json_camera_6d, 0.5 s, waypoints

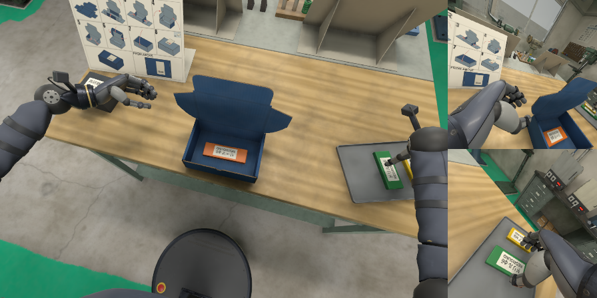R 552 42 635, 0 38 92, 100 -6 2, 66, tips 15 6 124, 21 87 126, 4 87 126, -13 88 122, -28 89 109. L -216 -145 597, 86 38 34, -24 90 -37, 26, tips 15 -26 124, 21 -67 125, 4 -67 125, -13 -68 121, -27 -70 109. Base. Camera 1527, -1 -39 -92
{"right": {"position": [0.552, 0.042, 0.635], "rotation": [-0.063, -0.921, 0.383, 0.998, -0.059, 0.024], "gripper": 0.066, "thumb": [0.015, 0.006, 0.124], "index": [0.021, 0.087, 0.126], "middle": [0.004, 0.087, 0.126], "ring": [-0.013, 0.088, 0.122], "little": [-0.028, 0.089, 0.109]}, "left": {"position": [-0.216, -0.145, 0.597], "rotation": [0.446, -0.237, -0.863, -0.245, 0.895, -0.372], "gripper": 0.026, "thumb": [0.015, -0.026, 0.124], "index": [0.021, -0.067, 0.125], "middle": [0.004, -0.067, 0.125], "ring": [-0.013, -0.068, 0.121], "little": [-0.027, -0.070, 0.109]}, "base": [0.000, 0.000, 0.000]}

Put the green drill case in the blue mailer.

{"right": {"position": [0.550, 0.060, 0.684], "rotation": [-0.057, -0.922, 0.383, 0.998, -0.056, 0.014], "gripper": 0.066, "thumb": [0.015, 0.006, 0.124], "index": [0.021, 0.087, 0.126], "middle": [0.004, 0.086, 0.126], "ring": [-0.013, 0.088, 0.122], "little": [-0.028, 0.090, 0.109]}, "left": {"position": [-0.217, -0.145, 0.596], "rotation": [0.444, -0.237, -0.864, -0.245, 0.895, -0.372], "gripper": 0.026, "thumb": [0.015, -0.026, 0.124], "index": [0.021, -0.067, 0.125], "middle": [0.004, -0.067, 0.125], "ring": [-0.013, -0.067, 0.121], "little": [-0.028, -0.069, 0.109]}, "base": [0.000, 0.000, 0.000]}
